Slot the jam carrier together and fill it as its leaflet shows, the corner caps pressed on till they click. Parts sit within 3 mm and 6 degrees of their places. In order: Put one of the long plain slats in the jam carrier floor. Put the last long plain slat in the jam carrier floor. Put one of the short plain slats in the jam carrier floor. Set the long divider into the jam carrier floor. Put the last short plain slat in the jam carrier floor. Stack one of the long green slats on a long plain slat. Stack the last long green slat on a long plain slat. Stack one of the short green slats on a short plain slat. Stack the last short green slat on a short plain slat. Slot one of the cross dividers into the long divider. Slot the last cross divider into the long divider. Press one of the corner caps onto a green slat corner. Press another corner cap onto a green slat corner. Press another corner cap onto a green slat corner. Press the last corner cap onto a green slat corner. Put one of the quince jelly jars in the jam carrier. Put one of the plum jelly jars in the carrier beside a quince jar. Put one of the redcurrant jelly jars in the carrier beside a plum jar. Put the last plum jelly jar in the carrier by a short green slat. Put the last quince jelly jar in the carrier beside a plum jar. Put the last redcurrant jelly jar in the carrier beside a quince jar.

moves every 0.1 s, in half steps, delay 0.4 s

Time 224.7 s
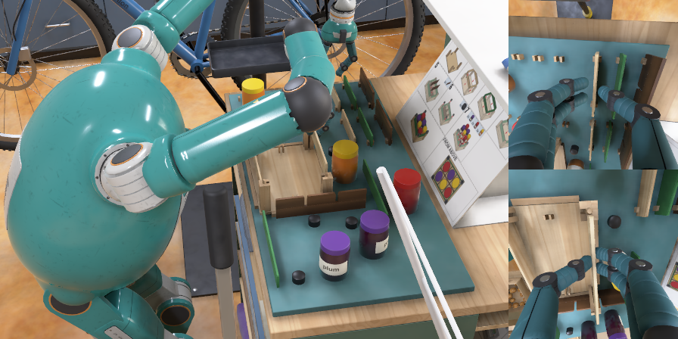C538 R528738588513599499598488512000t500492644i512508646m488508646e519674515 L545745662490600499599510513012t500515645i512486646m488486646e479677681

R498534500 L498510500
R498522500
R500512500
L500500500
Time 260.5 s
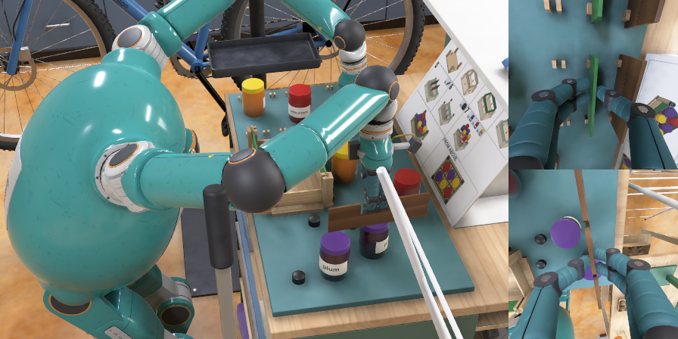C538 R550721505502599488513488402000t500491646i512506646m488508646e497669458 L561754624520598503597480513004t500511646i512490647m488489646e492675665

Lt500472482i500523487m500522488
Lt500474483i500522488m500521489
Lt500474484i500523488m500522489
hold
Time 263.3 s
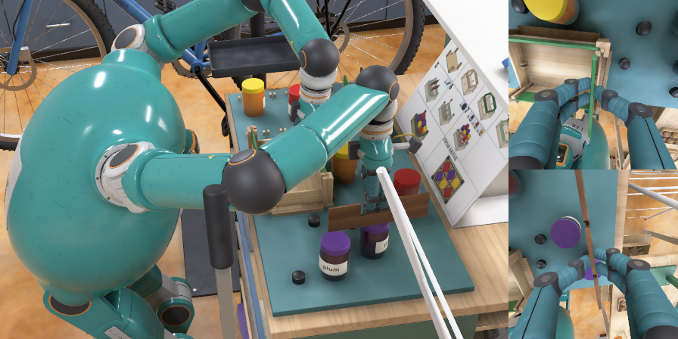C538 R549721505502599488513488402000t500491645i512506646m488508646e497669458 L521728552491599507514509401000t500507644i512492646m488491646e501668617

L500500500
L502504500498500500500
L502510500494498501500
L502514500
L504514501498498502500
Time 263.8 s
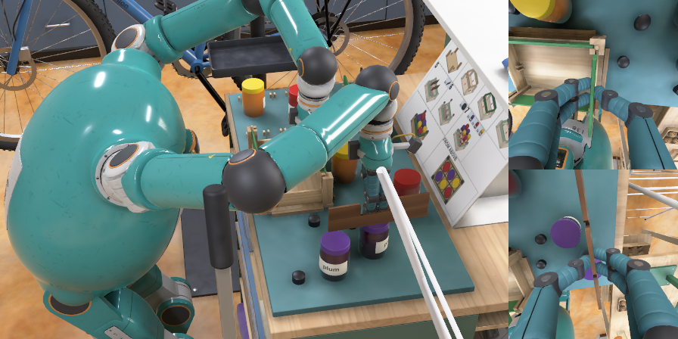C538 R549721505502599488513488402000t500491645i512506646m488508646e497669458 L521730551491599507512509401000t500507644i512492646m488491646e501668617

L502514500
L502512500500500498500
L500510500501500494500
L498508500501500490500
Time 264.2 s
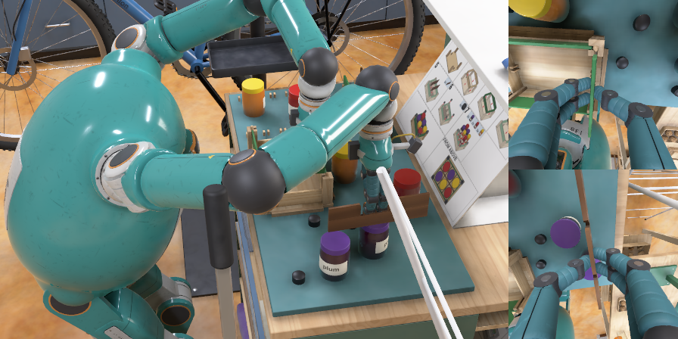C538 R550721505502599488513488402000t500491645i512506646m488508646e497669458 L521732551490599505513506401000t500507644i512492646m488491646e502670619

L498506500502500488500
L498506500501500490500t500476486i500523487m500523487
L498504500501500492500
L498502500
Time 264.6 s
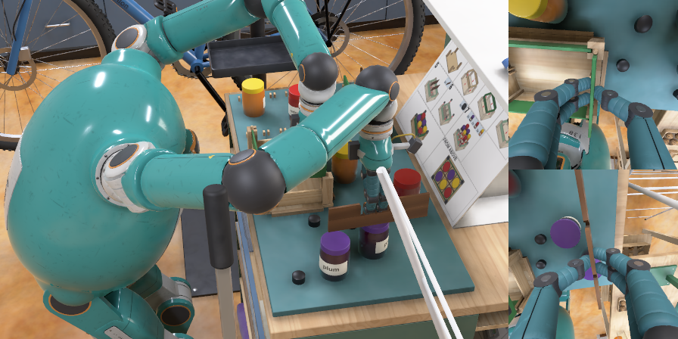C538 R549721505502599488513488402000t500491645i512506646m488508646e497669458 L522735551493600505514506401000t500507644i512492646m488491646e502670619

hold
hold
L500512500
L500524500
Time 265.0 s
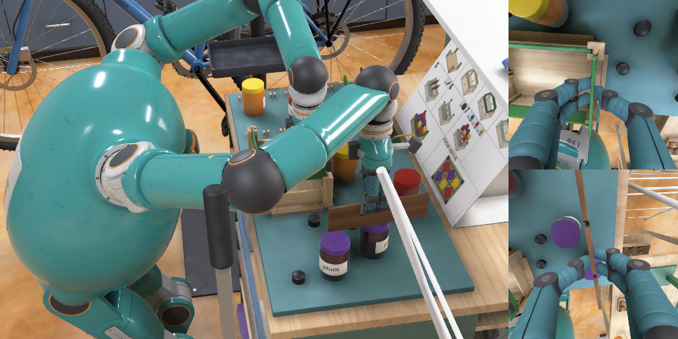C538 R549721505502599488513488402000t500491645i512506646m488508646e497669458 L521736551500600506514506401000t500507644i512492646m488491646e502668619

L500530502
L500530500e503506496
L500524500
L500514500
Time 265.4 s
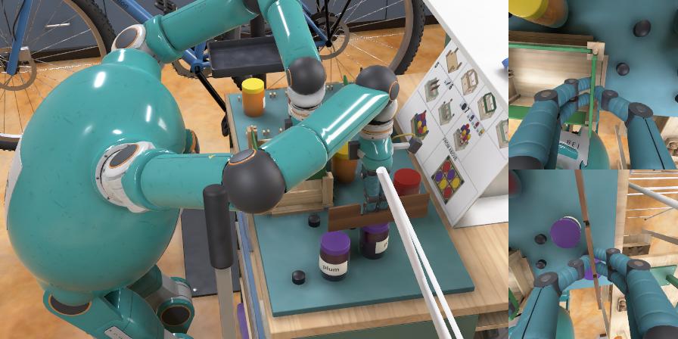C538 R549721505502599488513488402000t500491645i512506646m488508646e497669458 L521737551500600506514506401000t500507644i512492646m488491646e502670619

L500506500
hold
Lt500477487i500524487
hold
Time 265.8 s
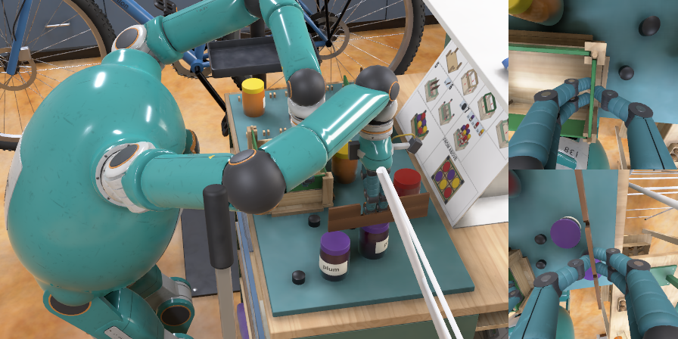C538 R550721505502599488513488402000t500491645i512506646m488508646e497669458 L521743551500600506514506401000t500507644i512492646m488491646e503671619

Lt500482491i500518491m500518491
Lt500494497i500506497m500506497
L500500500t500501500i500499500m500499500
Lt500502500i500498500m500498500
L500496500t500503500i500497500m500497500
L500482502t500503500i500497500m500497500
L501462504500502500500
L508434517500508500500i500498500
L514416534502518500500t500502500m500499500
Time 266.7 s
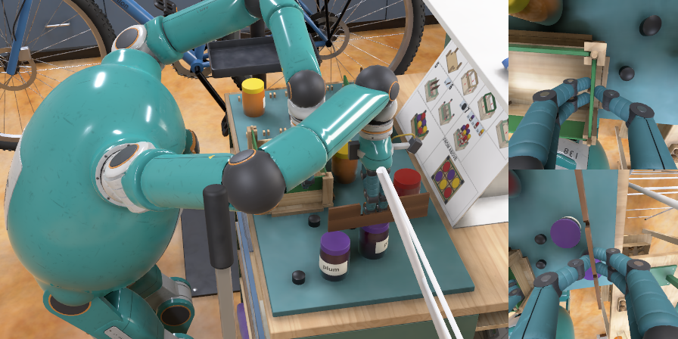C538 R550721505502599488513488402000t500491645i512506646m488508646e497669458 L521743551500600506514506401003t500510645i512489647m488489646e503671619

L520426561504530501500t500503501i500499500m500499500
L529450585506540501500i500499500
L540476610506550501500
L544494629508558499500t500501500e487508599
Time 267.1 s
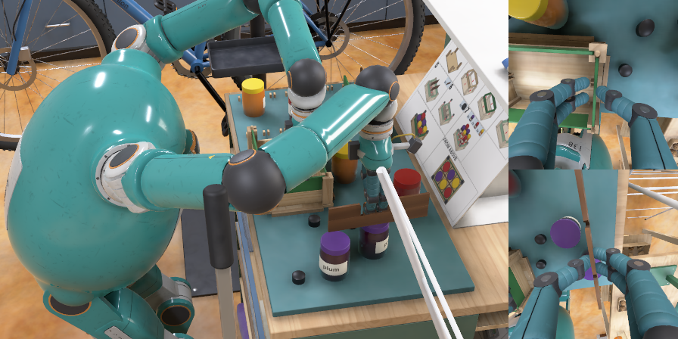C538 R550721505502599488513488402000t500491645i512506646m488508646e497669458 L522732554500600506510506401008t500512645i512487647m488487647e500666623

L548502641508560497500e480512604
L548500643508560497500e472516605
L548500643506560497500e466522602
L550500644506560497500e461526598
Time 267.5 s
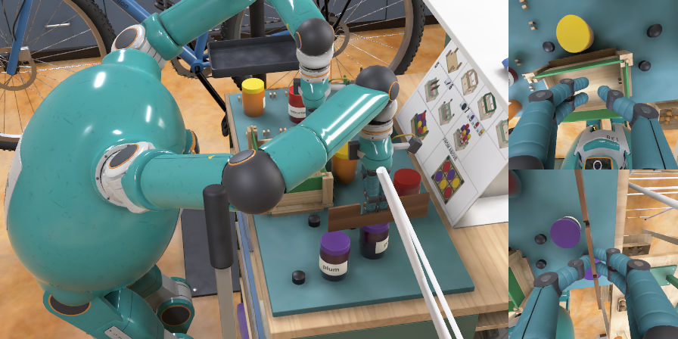C538 R550721505502599488513488402000t500491645i512506646m488508646e497669458 L529723574503600509477510403011t500515646i512486647m488486647e498666641

L550502644507562495500e454526593
L550510644505562495500e450530586
L546528637505560495500e451538578
L543548631505558493500e453540568
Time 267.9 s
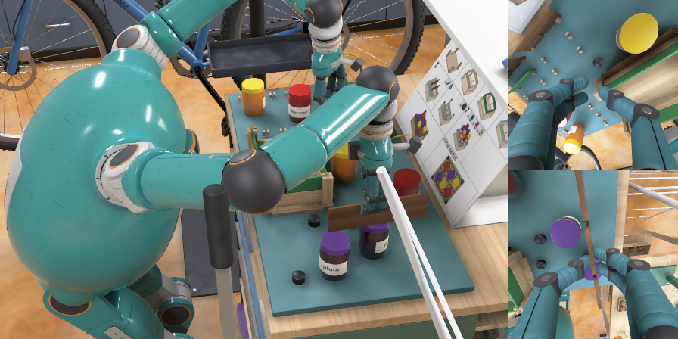C538 R550721505502599488513488402000t500491645i512506646m488508646e497669458 L540723606511599511438516423012t500515645i512486647m488486647e491671663

L536566610503552492500
L527574584503542494500
L519558557503530496500
L512536532500518498500
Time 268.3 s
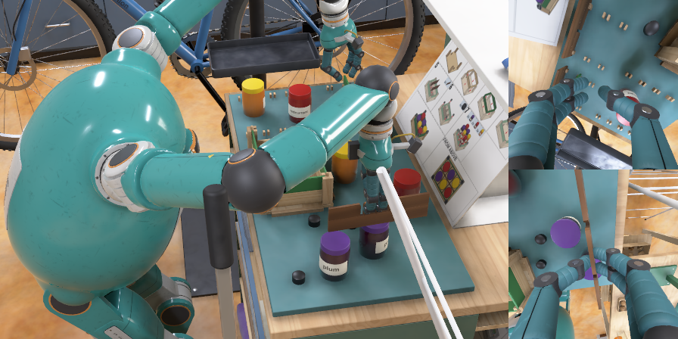C538 R549721505502599488513488402000t500491645i512506646m488508646e497669458 L550728637519598508411521459012t500515645i512486647m488486647e480678681

L506516515500508498500
hold
hold
hold
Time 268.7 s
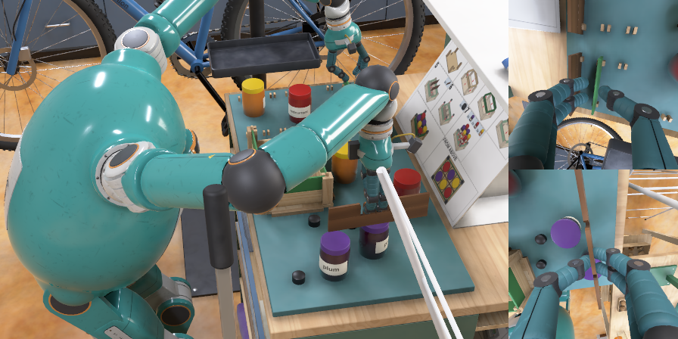C538 R550721505502599488513488402000t500491645i512506646m488508646e497669458 L556741653524597503404524485012t500515645i512486647m488486647e476685687

L498518498
L498534498
L498542500500498500500
L498542500
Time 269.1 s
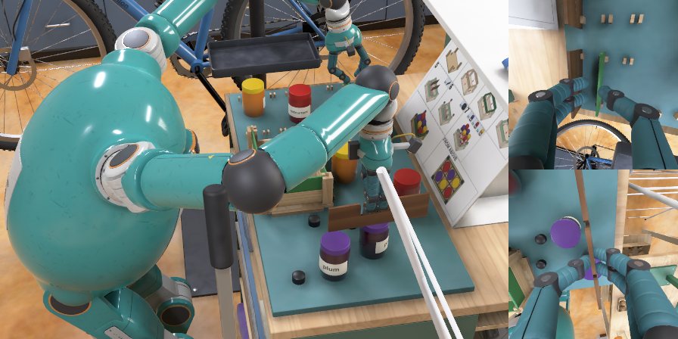C538 R550721505502599488513488402000t500491645i512506646m488508646e497669458 L557742655525597503404525487012t500515645i512486647m488486647e476686687

L500534498
L500522500
L500512500
hold
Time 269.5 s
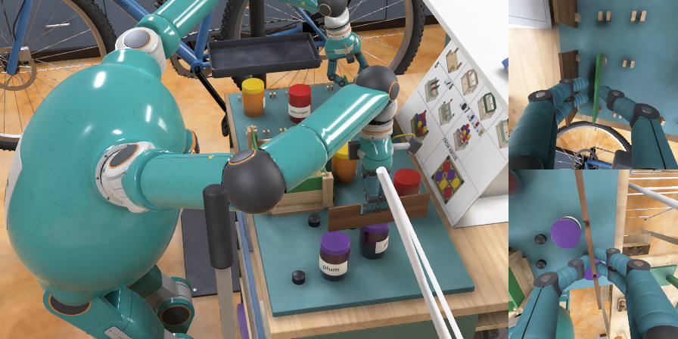C538 R550721505502599488513488402000t500491645i512506646m488508646e497669458 L556749655525597503404525486012t500515645i512486647m488486647e476689688

hold
hold
Lt500495500i500505500m500505500
hold
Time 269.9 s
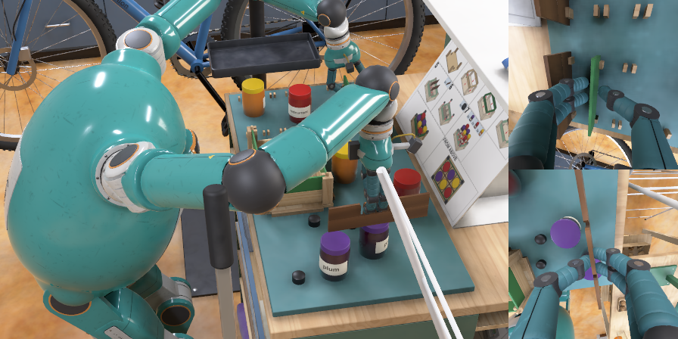C538 R550721505502599488513488402000t500491645i512506646m488508646e497669458 L556754654525597503404525486012t500515645i512486647m488486647e477690688

Li500505500m500505500
Lt500495500i500506500m500505500
Lt500499500i500506500m500505500
Li500501499m500501499
Lt500489494i500508495m500508495
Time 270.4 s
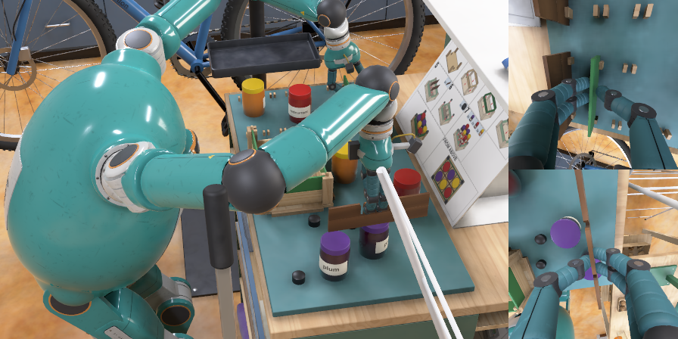C538 R550721505502599488513488402000t500491645i512506646m488508646e497669458 L556754654525597503404525486004t500511645i512490647m488490647e477690688

Lt500478487i500516491m500516491
Lt500471482i500521489m500521489
Lt500473484
hold
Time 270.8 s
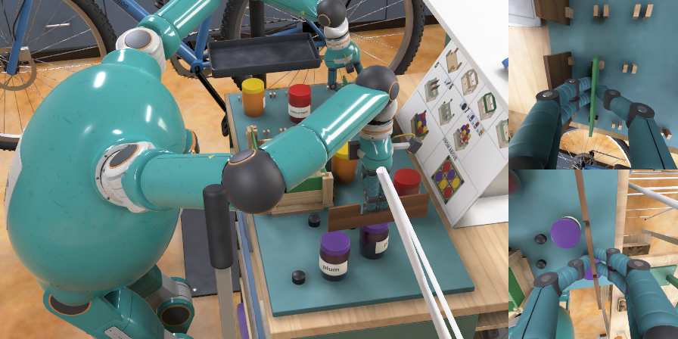C538 R550721505502599488513488402000t500491645i512506646m488508646e497669458 L556754654525597503404525486001t500511646i512492647m488492646e477690688

hold
L500490500
L500476500
L497450496500496500500
L492422487500488500500e497462490
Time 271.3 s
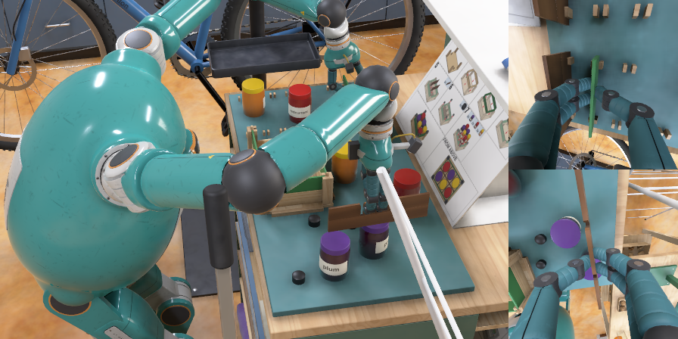C538 R550721505502599488513488402000t500491645i512506646m488508646e497669458 L556754654525597503404525486000t500508644i512493646m488493646e477690688

L478404469502472502500
L464406451503456504500
L451424431501442506500
L440454419501432506500
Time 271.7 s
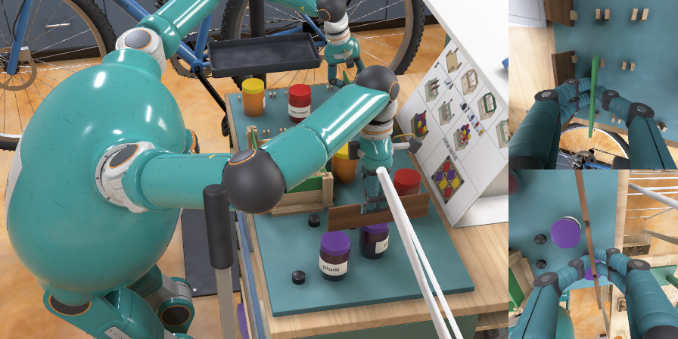C538 R550721505502599488513488402000t500491645i512506646m488508646e497669458 L556746654525597504405525484000t500508644i512493646m488493646e476685687

L431478410501428506500
L431494410501428506500e530470454
Rt500526485i500476486m500479489 L429500408499426506500e531470450
L431500410499426506500e529472447
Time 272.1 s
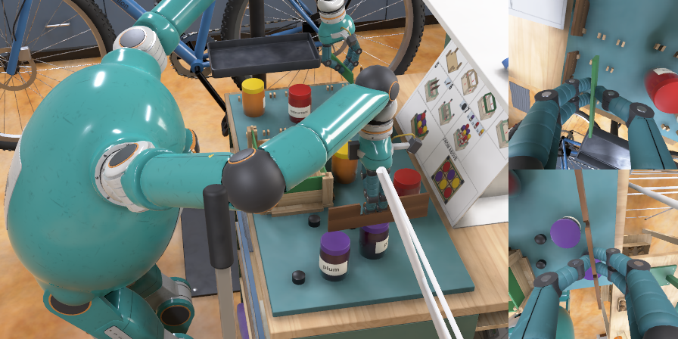C538 R550721505502599488513488402000t500491645i512506646m488508646e497669458 L547728642519597512416523451000t500508644i512493646m488493646e479676681

L433500412497428506500
L434502417497428506500
L443500428497436506500
L457506446496448503500
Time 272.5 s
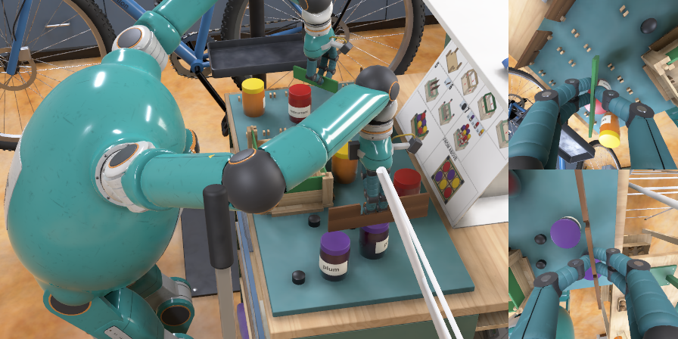C538 R550721505502599488513488402000t500491645i512506646m488508646e497669458 L531726622506598520452520415000t500508644i512493646m488493646e486670670

L470514464496462501500
L485520480498478502500
L495518491
hold
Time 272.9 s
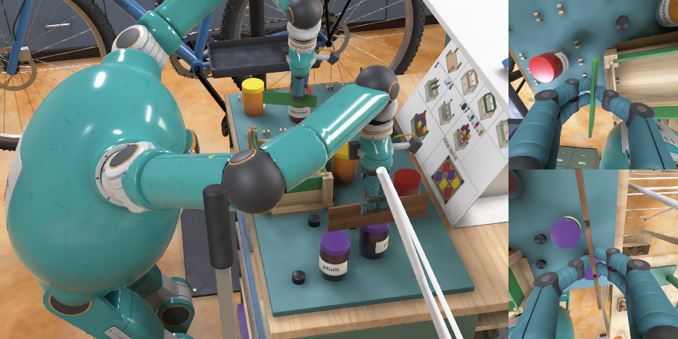C538 R550721505502599488513488402000t500491645i512506646m488508646e497669458 L518727605493598518498518402000t500508644i512493646m488493646e490667662

L500502500
hold
hold
L502506502498498502500
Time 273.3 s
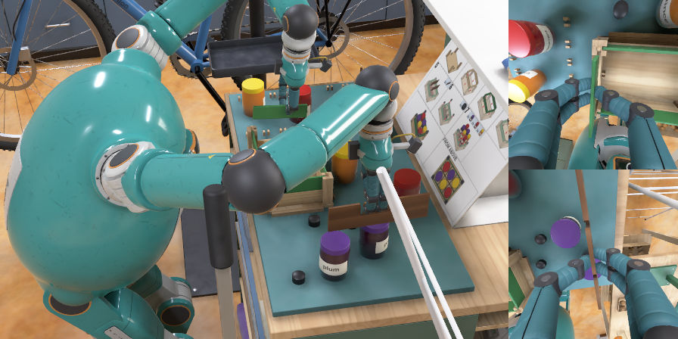C538 R550721505502599488513488402000t500491645i512506646m488508646e497669458 L514730601490598515511516402000t500508644i512493646m488493646e491668660

L502514502497498504500
L502516502e502504500
L502514500500500502500e502502498
L502512500500500500500e502502500
L502510500501500496500
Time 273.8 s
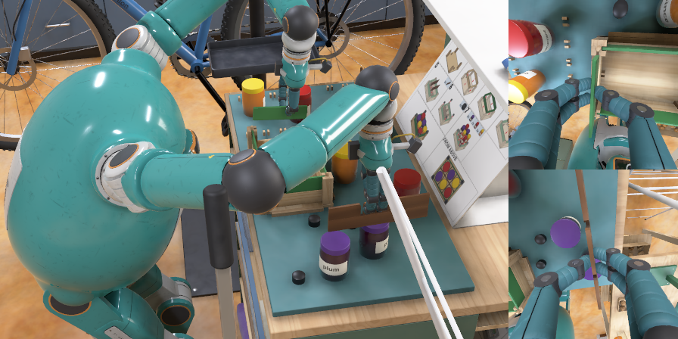C538 R549721505502599488513488402000t500491645i512506646m488508646e497669458 L515731601489598514512515402000t500508644i512493646m488493646e491669661

L500508500501500492500
L498510500501500490500
L496506499502500488500
L496506499501500490500
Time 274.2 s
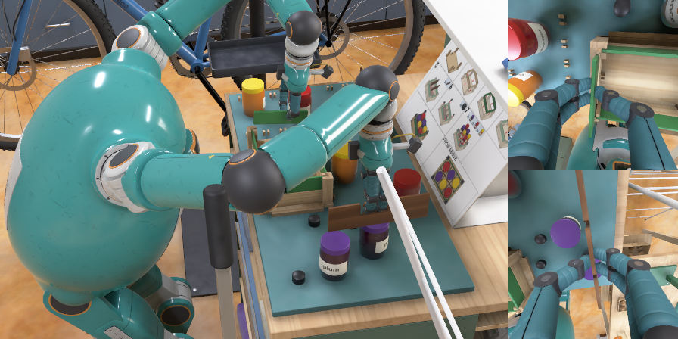C538 R550721505502599488513488402000t500491645i512506646m488508646e497669458 L515734601488598514512515402000t500508644i512493646m488493646e492669661

hold
hold
hold
L500512500
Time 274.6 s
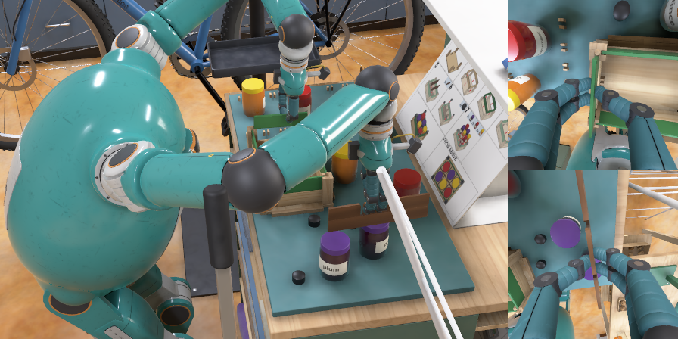C538 R550721505502599488513488402000t500491645i512506646m488508646e497669458 L515736601496599515513516402000t500508644i512493646m488493646e491668662

L500524500
L500530502
L500530500
L500524500
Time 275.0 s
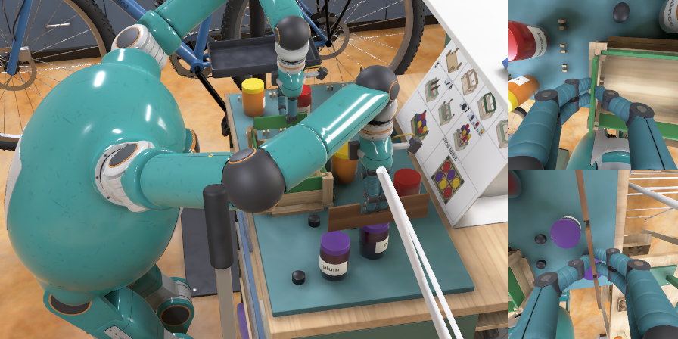C538 R550721505502599488513488402000t500491645i512506646m488508646e497669458 L514736601497599515513515402000t500508644i512493646m488493646e491668662

L500516500
hold
hold
hold
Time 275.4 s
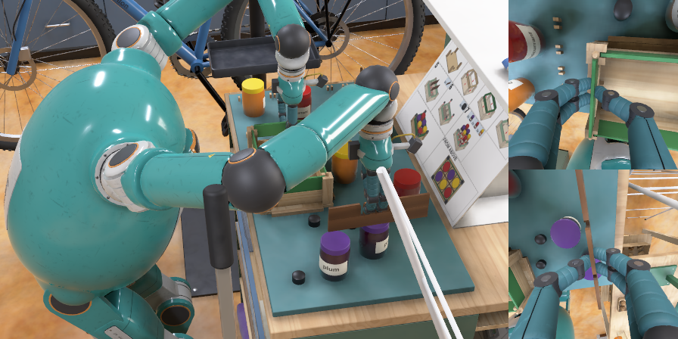C538 R550721505502599488513488402000t500491645i512506646m488508646e497669458 L515743601497599515513516402000t500508644i512493646m488493646e493671662

Lt500487493i500511495m500511495
R500500502500502500500 L500500500t500501500i500501500m500501500
R494500513500510500500 Lt500501500i500499500m500499500
R486500528502520498500 L500496500t500502500i500497500m500497500
R475498553502536498500 L500482502t500503500i500496500m500496500
R462498578503554496500 L503464504500502500500t500508500i500491500m500491500
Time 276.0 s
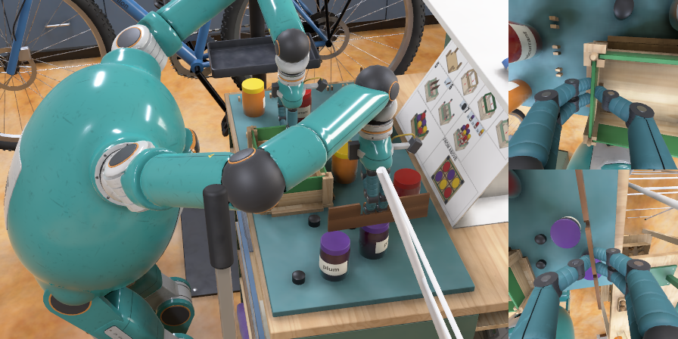C538 R549721505502599488513488402000t500491645i512506646m488508646e497669458 L515744601497599515514516402000t500508644i512493646m488492646e493672662

R448500604503566496500 L516436514500514500500t500512500i500488500m500489500e479472507
R440500619504574497500e520464563 L531416528498528500500t500509500
R437500627505578495500e518458575 L550424549498546500500
R437500629503580494500e517458585 L570450568498562500500t500502501m500497501
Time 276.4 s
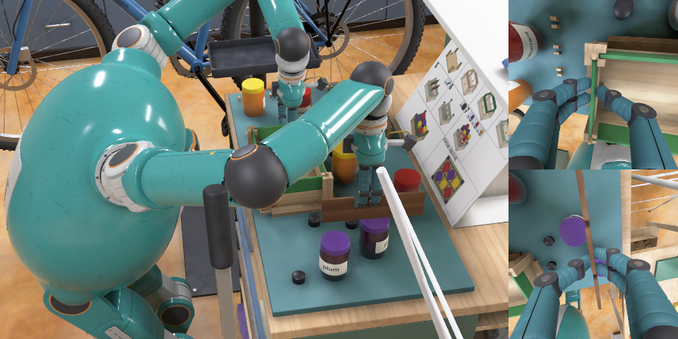C538 R545721514500599489492489401000t500491645i512506646m488508646e500667463 L515741601497599515513515402006t500512645i512489646m488489646e492670662

R436502631503580496500e515460597 L586476584498572500500
R439500627501578496500e507458604 L593494591498576500500
R440500621501578494500 L595500593498578500500
R443502612501574494500e501480601 L597504593498578500500
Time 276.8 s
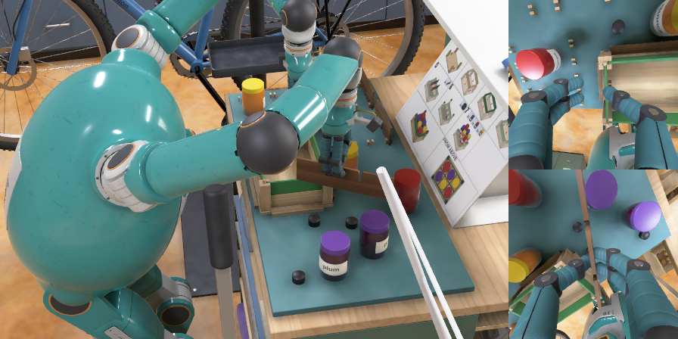C538 R532721540499600492441493420000t500491645i512506646m488508646e504658479 L523725609501599514487514402026t500522645i512478646m488479646e486668667

R456512589501562496500e506498579 L597516593498578500500
R469526565500546498500e502500563 L595532591498578500500
R483530536500528498500e501502538 L584552580498574500500
R492528515500512500500e504504517 L570566566500566500500
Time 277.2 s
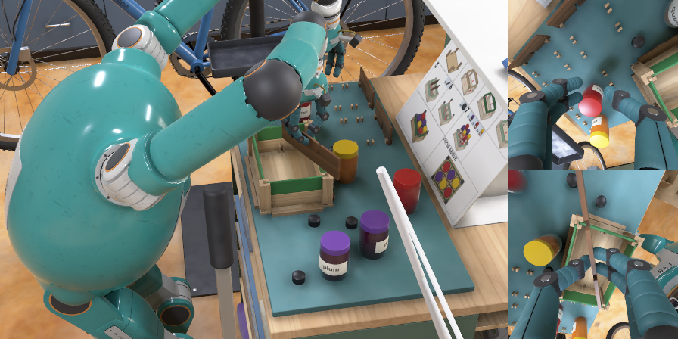C538 R519722567499600492406496466000t500491645i512506646m488508646e505651502 L543723629507599509437512424028t500523646i512478646m488478647e485675674

R497516504 L549556545500546500500
R500504500502500500500 L531536526500530498500
R500502498 L515518512
hold
